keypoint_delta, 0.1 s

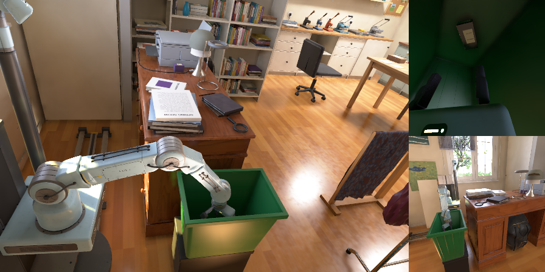R 210 980 784, 11 98 16, -81 0 58, 72. Base. Camera 1466, 8 56 82, 99 -15 0

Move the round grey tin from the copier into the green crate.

R501437500499500500499499500 B500500500
